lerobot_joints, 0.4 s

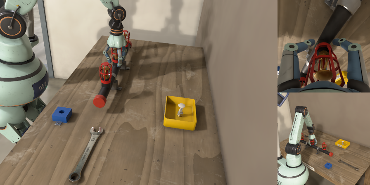R joints -24 24 116 -6 32 29, 382 180 895, 1 1 -100, 100 0 1, 55, tips 0 -35 146, 31 18 147, -30 18 146. Torso joints 268. Base. Camera 639 -943 1471, -10 83 -55, 99 16 7
{"j1.pos": -24.1, "j2.pos": 23.5, "j3.pos": 115.8, "j4.pos": -6.1, "j5.pos": 32.5, "j6.pos": 29.0, "grip.pos": 39, "thumb_x.pos": 0.0, "thumb_y.pos": -35.3, "thumb_z.pos": 146.0, "index_x.pos": 30.8, "index_y.pos": 18.0, "index_z.pos": 146.5, "middle_x.pos": -30.4, "middle_y.pos": 17.8, "middle_z.pos": 146.2, "t1.pos": 268.4, "forward.pos": 0.0, "left.pos": 0.0, "turn_left.pos": 0.0}

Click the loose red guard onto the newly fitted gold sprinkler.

{"j1.pos": -24.0, "j2.pos": 23.2, "j3.pos": 116.1, "j4.pos": -5.7, "j5.pos": 32.9, "j6.pos": 28.5, "grip.pos": 39, "thumb_x.pos": 0.0, "thumb_y.pos": -35.3, "thumb_z.pos": 146.0, "index_x.pos": 30.8, "index_y.pos": 18.0, "index_z.pos": 146.5, "middle_x.pos": -30.8, "middle_y.pos": 17.9, "middle_z.pos": 146.2, "t1.pos": 267.5, "forward.pos": 0.0, "left.pos": 0.0, "turn_left.pos": 0.0}
